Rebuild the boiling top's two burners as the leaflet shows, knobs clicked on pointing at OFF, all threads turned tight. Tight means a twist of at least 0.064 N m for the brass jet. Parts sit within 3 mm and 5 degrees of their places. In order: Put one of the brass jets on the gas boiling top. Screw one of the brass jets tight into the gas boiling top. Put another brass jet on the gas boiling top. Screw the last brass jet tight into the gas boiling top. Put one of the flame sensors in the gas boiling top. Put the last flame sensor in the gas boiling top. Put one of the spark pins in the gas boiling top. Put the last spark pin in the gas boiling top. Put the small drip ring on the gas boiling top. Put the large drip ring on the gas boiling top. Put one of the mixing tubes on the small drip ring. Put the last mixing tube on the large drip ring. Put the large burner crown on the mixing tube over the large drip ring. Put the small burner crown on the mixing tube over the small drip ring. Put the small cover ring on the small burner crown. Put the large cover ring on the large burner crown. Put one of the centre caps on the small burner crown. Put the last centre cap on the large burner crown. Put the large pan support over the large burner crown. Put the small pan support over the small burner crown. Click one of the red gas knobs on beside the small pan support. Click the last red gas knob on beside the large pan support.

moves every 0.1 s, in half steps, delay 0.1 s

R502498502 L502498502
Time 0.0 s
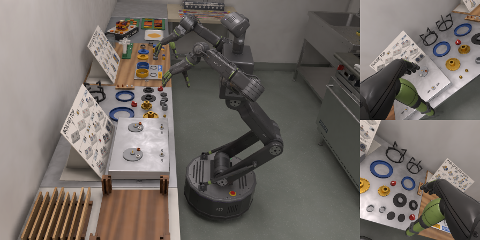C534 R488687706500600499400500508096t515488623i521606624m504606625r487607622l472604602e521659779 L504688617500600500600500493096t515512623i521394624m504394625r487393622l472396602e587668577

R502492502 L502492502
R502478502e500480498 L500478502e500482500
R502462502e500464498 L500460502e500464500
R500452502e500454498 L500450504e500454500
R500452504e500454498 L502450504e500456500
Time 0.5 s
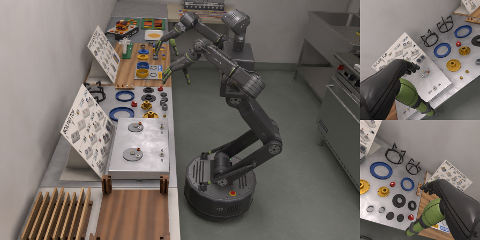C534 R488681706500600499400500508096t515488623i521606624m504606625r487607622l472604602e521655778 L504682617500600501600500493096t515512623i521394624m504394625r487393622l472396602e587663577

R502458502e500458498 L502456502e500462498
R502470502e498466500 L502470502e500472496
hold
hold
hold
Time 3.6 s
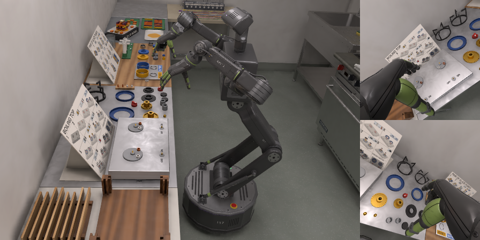C534 R485674672500600499400500505072t515488623i515605624m506544575r490540566l479539559e516646746 L503674585500600500600500496096t515512623i521394624m504394625r487393622l472396602e588655546

B501555506
B502558507
B502559507
B502560507
B502562507
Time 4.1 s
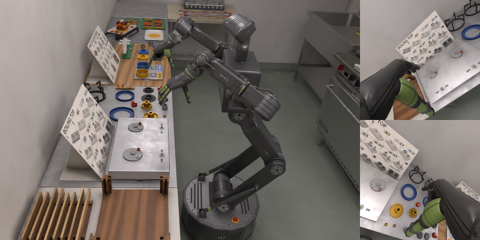C534 R483674639500600499400500503072t515488623i515605624m506544575r490540566l479539559e511646714 L503675552500600501600500498096t515512623i521394624m504394625r487393622l472396602e588655516

B502563507
B502563507
B502564508
B502563508
B502561507
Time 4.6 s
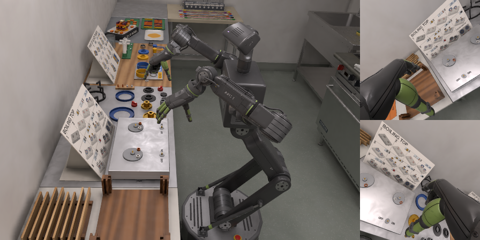C534 R481674603500600499400500500072t515488623i515605624m506544575r490540566l479539559e508646678 L504674516500600501600500501096t515512623i521394624m504394625r487393622l472396602e590655482

B502560507
B501559507
B501558507
B502555506
B502552506
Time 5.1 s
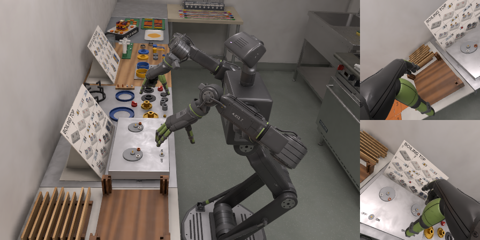C534 R481674568500600499400500497072t515488623i515605624m506544575r490540566l479539559e505646643 L505674481500600500600500503096t515512623i521394624m504394625r487393622l472396602e593654450

B502549506
B501545505
B501542505
B501539504
B501534504
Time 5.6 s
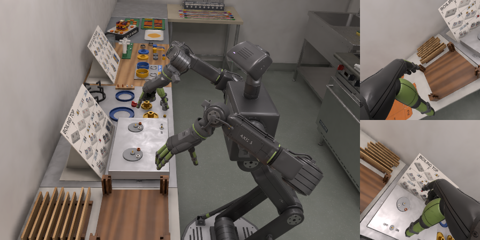C534 R481674539500600499400500495072t515488623i515605624m506544575r490540566l479539559e504646616 L507675454500600501600500505096t515512623i521394624m504394625r487393622l472396602e595654424

B501530503
B501525503
B501520503
B501516502
B501511501
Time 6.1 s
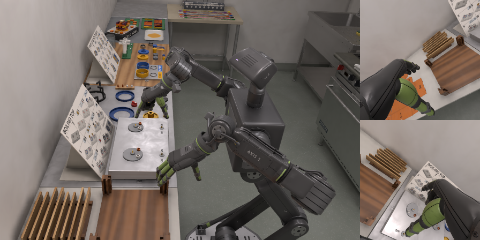C534 R481674522500600499400500494072t515488623i515605624m506544575r490540566l479539559e503646600 L509675437500600501600500507096t515512623i521394624m504394625r487393622l472396602e597654409

B500506500
hold
hold
hold
hold
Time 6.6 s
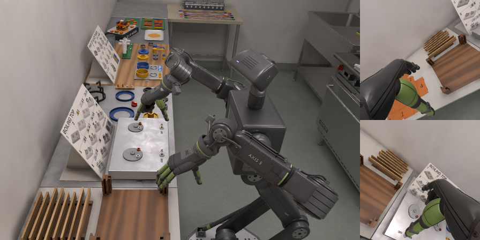C534 R481674519500600499400500494072t515488623i515605624m506544575r490540566l479539559e503646596 L509674434500600501600500507096t515512623i521394624m504394625r487393622l472396602e598654406

hold
hold
hold
hold
hold
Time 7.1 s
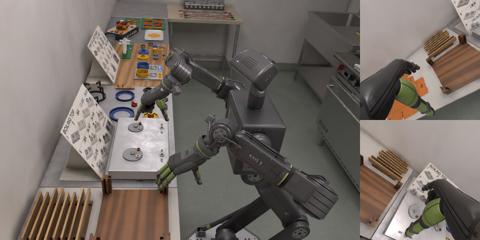C534 R481674519500600499400500494072t515488623i515605624m506544575r490540566l479539559e503646596 L509675434500600501600500507096t515512623i521394624m504394625r487393622l472396602e598655406

hold
hold
hold
hold
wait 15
R503508524500504500500t500511502i500483502e506494519
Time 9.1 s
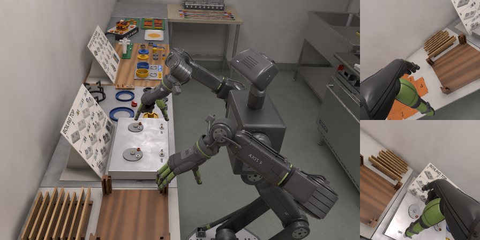C534 R481674519500600499400500494072t515488623i515605624m506544575r490540566l479539559e503646596 L509675434500600501600500507096t515512623i521394624m504394625r487393622l472396602e598654406

R505520546500508500500e515486545
R506530570500512500500t500513501i500486501e523482566
R508540586500514500500t500510500i500490500e522494574
R509546596500516500500t500509499i500490499
R507550596500518500500t500509499i500490499
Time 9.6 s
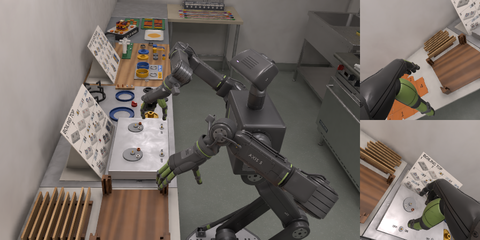C534 R483682535500600499400500503044t515505625i515584626m506544575r490540566l479539559e508644609 L509674434500600501600500507096t515512623i521394624m504394625r487393622l472396602e598654406

R507550594500520500500t500510500i500488500
R507552596500522498500t500511500i500489500
R508550594500522498500t500510500i500496500
R508550594502522500500t500510500i500497500
R509552596502522500500t500503499i501493499m500500499
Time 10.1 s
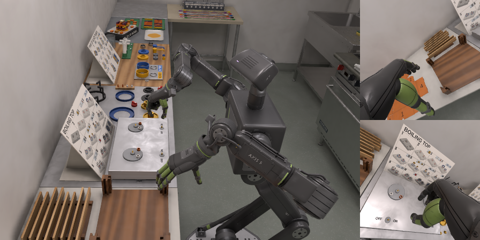C534 R484696560500600499403500523022t515520624i515570625m506543574r490540566l479539559e513653630 L509674434500600501600500507096t515512623i521394624m504394625r487393622l472396602e598655406

R507552594502524500500t501520495i503475493m500500497r500500497l500500498
R507552594500526500500t500505499i500496499m500501500r500500499l500501500
R508550594500526500500t501520495i502486495m500500499r500500498l500500499e553536560
R509550596500526500500t499493503i498514504m500500502r500500501l500500501
R508550592502526500500
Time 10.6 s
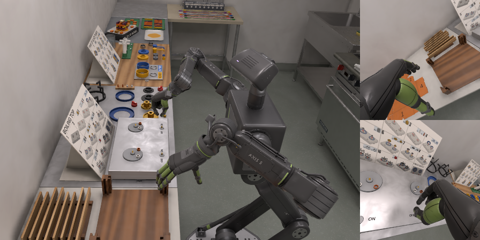C534 R486711585500600499410500544000t516538621i517553621m506544573r490540565l479539558e525664648 L509674434500600501600500507096t515512623i521394624m504394625r487393622l472396602e598655405

R508552594502528500500t499488503
R507550594500528500500
R507550596500530500500i500501500
R508550594502532500500
R508550594502532500500
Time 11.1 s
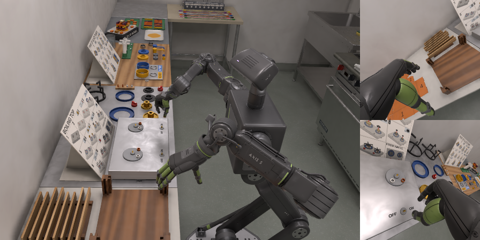C534 R488725611500600499425500567015t515526625i515567626m506544575r490540566l479539559e543675660 L509674434500600501600500507096t515512623i521394624m504394625r487393622l472396602e598655405

R508550594500530500500
R506550592500530500500
R506552592502530500500
R507552594502528500500
R506550592500526500500
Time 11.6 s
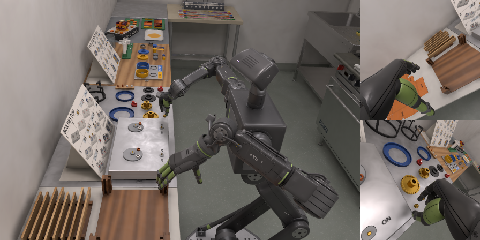C534 R490739636500600500447500585015t515526625i515567626m506544575r490540566l479539559e559682666 L509674434500600501600500507096t515512623i521394624m504394625r487393622l472396602e598655405

R506550588500524500500
R505548582502520500500
R503538564502514502500
R503524542500510502500
R500510520
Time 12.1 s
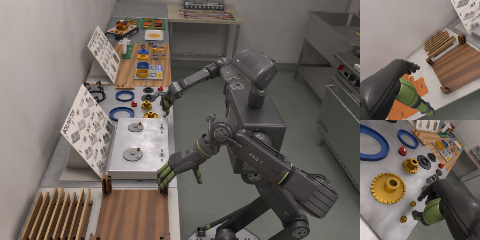C534 R491751657500600500463500593015t515526625i515567626m506544575r490540566l479539559e567683667 L509674434500600500600500507096t515512623i521394624m504394625r487393622l472396602e598655405

hold
hold
R500498498
hold
hold
hold
R500498498
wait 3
R494510501
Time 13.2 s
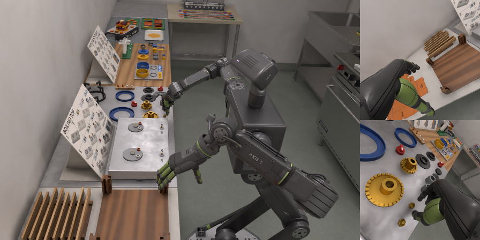C534 R491752658500600500464500593015t515526625i515567626m506544575r490540566l479539559e567683667 L509674434500600500600500507096t515512623i521394624m504394625r487393622l472396602e598655405

R488524501500502500500
R490528501
R496524500
R500514500
R502504500
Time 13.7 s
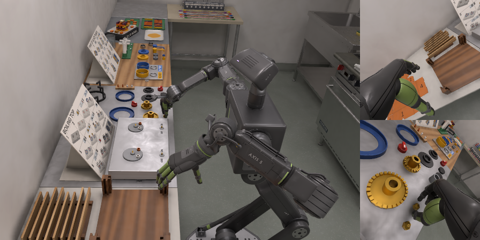C534 R489758659500600499465501594015t515526625i515567626m506544575r490540566l479539559e564684666 L509674434500600500600500507096t515512623i521394624m504394625r487393622l472396602e598655405

hold
hold
R500500500
R500502500
R500502500
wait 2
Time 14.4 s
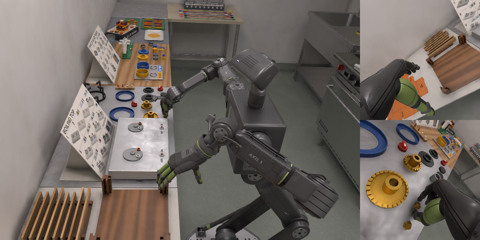C534 R489758659499600500465500594015t515526625i515567625m506544575r490540566l479539559e564684666 L510674434500600500600500507096t515512623i521394624m504394625r487393622l472396602e598655405

Rt500506500i500495500
R500500498500500498500
Rt500506500i500494500
Rt500505500i500494500
R500500500t500505500i501494500
Rt500505500i501493500
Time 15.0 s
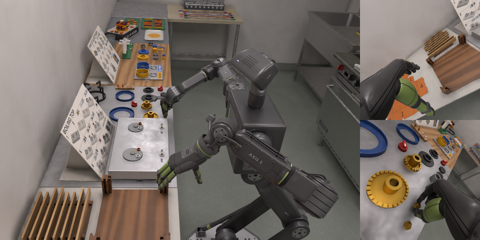C534 R489758659500600500465500594005t515533625i515562626m506544575r490540566l479539559e563684666 L509674434500600500600500507096t515512623i521394624m504394625r487393622l472396602e598655405

Rt501504498i501494498m500500499
Rt501510496i502489496m500500497r500500498l500500498
R500500500t502515494i503485494r500500497
R500488500m500500497r500500497l501500497
R500476500m500500497r500500497
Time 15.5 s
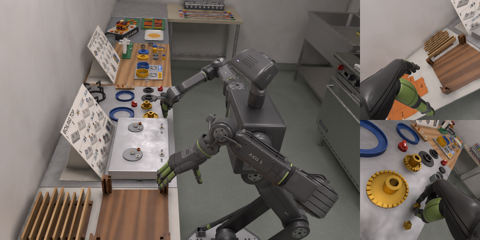C534 R489758659500600500465501594003t515534624i516559626m506544572r490540563l478539557e563684666 L509674434500600500600500507096t515512623i521394624m504394625r487393622l472396602e598655405

R498476498500492500500m500500497r500500497l501501498
R495482494500484500500m500500497r500500497l501501498
R491482489500476500500
R488478481500468500500m500500497r500501497l500500498
R483474472500462500500
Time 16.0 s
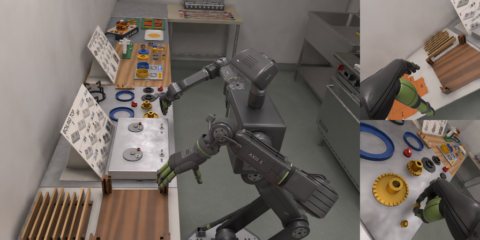C534 R488753657501600500453501588003t515534624i517560626m506544568r490540560l479540554e566683667 L509674434500600500600500507096t515512623i521394624m504394625r487393622l472396602e598655405

R478470466500462500500m500500497l500500498
R476470462500462500500m500500497r499501498l500501498
R473470457498462500500
R468468451498462500500
R466466449500462502500t502514496m500501499r500502499l500501500
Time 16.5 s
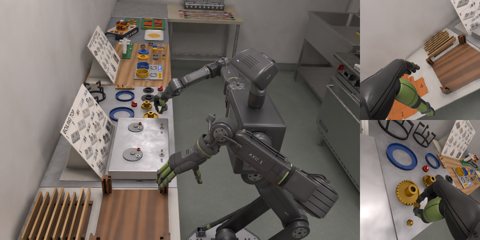C534 R482745647501600500425501566003t515534624i517560626m506544563r490542556l478541551e567683667 L510674434500600500600500507096t515512623i521394624m504394625r487393622l472396602e598655405

R463468444500462502500
R461468438498462500500
R458468434500462500500
R456470430500462500500
R454472427500462500500e444484486 Le500502500
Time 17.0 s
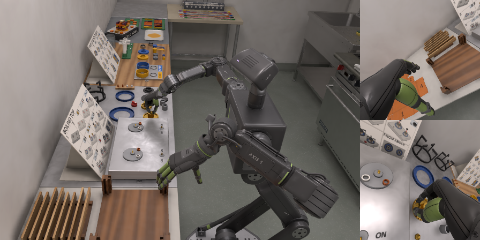C534 R471737631500600500406500535003t515534624i517559626m506545563r490543556l478542551e559682666 L509674434500600500600500507096t515512623i521394624m504394625r487393622l472396602e598655405

R451476425498462500500
R450480427498462500500
R454490429500462500500
R457496436500464502500
R462504448498466502500t503515495
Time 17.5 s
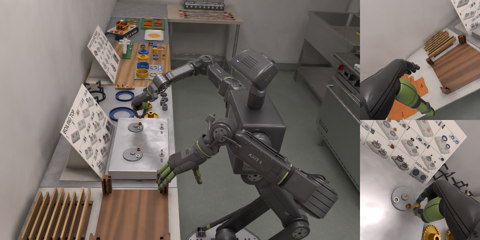C534 R458732611500600500400500500003t515534624i517559626m506545563r490543556l478542551e543678661 L509674434500600500600500507096t515512623i521394624m504394625r487393622l472396602e598655405

R474508467498474500500
R486510483500482500500
R493504495
hold
R502498500
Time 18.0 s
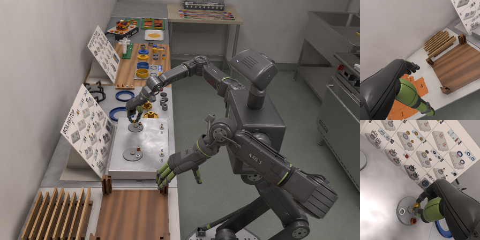C534 R452734605500600500402500482003t516534624i517559626m506545563r490543556l478542551e536678657 L509674434500600500600500507096t515512623i521394624m504394625r487393622l472396602e598655405

hold
hold
R506504503
R512510503
R510512503
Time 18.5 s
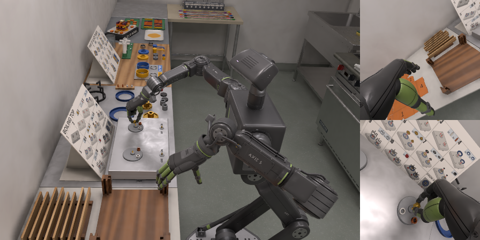C534 R453735605500600500402500483003t516534624i517559626m506545563r490543556l478542551e536678657 L509674434500600501600500507096t515512623i521394624m504394625r487393622l472396602e598655405

R504512502
hold
hold
hold
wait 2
R502498502
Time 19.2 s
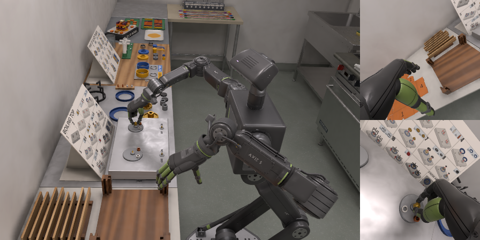C534 R454737605500600500402500483003t516534624i517559626m506545563r490543556l478542551e537679658 L509674434500600501600500507096t515512623i521394624m504394625r487393622l472396602e598655405

hold
hold
hold
R502502500
R502508500
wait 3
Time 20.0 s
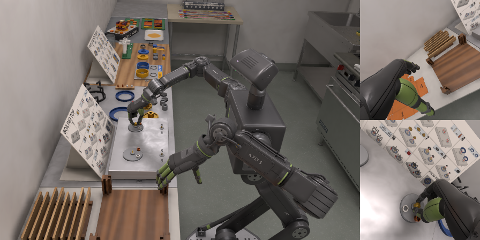C534 R454738605500600500401500483003t516534624i517560626m506545563r490543556l478542551e537680658 L509674434500600501600500507096t515512623i521394624m504394625r487393622l472396602e598655405

R502500502500514500500
R502500502500534500500
R502500502500562500500
R502500502502586500500e452490471
R502500502502596500500
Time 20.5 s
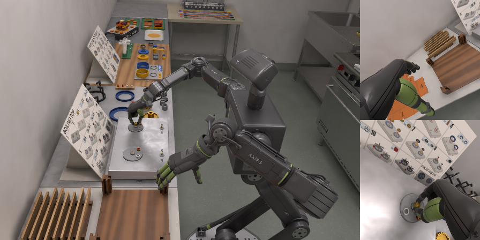C534 R454738605500600500401500516003t516535624i517560626m506545563r490543556l478542551e534680656 L509674434500600501600500507096t515512623i521394624m504394625r487393622l472396602e598655405

R502498502500600500500
R502498504500600500500
R502498504502592500500
R502498502502558500500t502514496
hold
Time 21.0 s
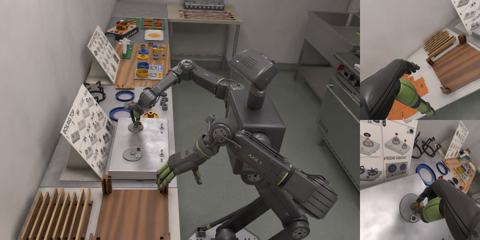C534 R454738605500600500448500585003t517534624i517560626m506545563r490543556l478542551e517679643 L509675434500600501600500507096t515512623i521394624m504394625r487393622l472396602e598655406

hold
hold
R502498504500516500500
R501498506500534500500
R500500504500558500500e467488459
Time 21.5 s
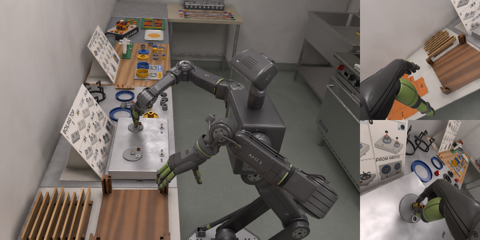C534 R454738605500600500459500591004t518534625i517559626m506545563r490543556l478542551e515679641 L509674434500600501600500507096t515512623i521394624m504394625r487393622l472396602e598655405

R502500504502580500500e462466446
R502498504502590500500e458456434
R502498504502590500500e464458434
R502498504500592500500e471464437
R505498506500592500500
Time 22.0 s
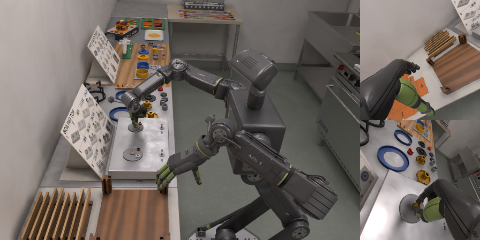C534 R454738605500600500531500595004t517533625i517559625m506545562r490543556l478542551e505671626 L509675434500600501600500507096t515512623i521394624m504394625r487393622l472396602e597655405

R504496504500592500500e482510462
R504498504500592500500
R504498504502590500500
R504498504500586500500t501512496i500491497
R504498504500558500500t501504499i500497499
